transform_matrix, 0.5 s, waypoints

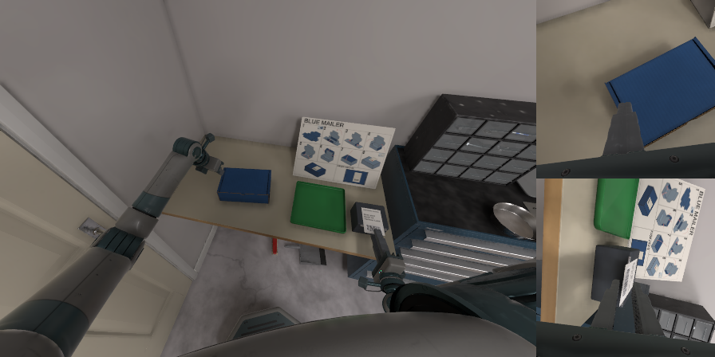R 347 -485 83, 89 -38 -26, 24 -10 97, 22. L 753 71 131, 36 -27 -89, -59 -81 1, 0. Base. Head -12 50. Camera 130 -18 794, 63 -13 -77, -21 -98 0
right matrix: 0.393 0.237 0.888 0.347 0.919 -0.098 -0.381 -0.485 -0.004 0.966 -0.257 0.083; gripper: 0.022
left matrix: 0.721 -0.590 0.363 0.753 -0.523 -0.807 -0.273 0.071 0.454 0.007 -0.891 0.131; gripper: 0.000
base: 0.000 0.000 0.000
head: -0.209 0.873

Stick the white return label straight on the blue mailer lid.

right matrix: 0.393 0.239 0.888 0.359 0.919 -0.098 -0.381 -0.491 -0.004 0.966 -0.258 0.083
left matrix: 0.721 -0.590 0.363 0.753 -0.523 -0.807 -0.274 0.070 0.455 0.008 -0.891 0.131
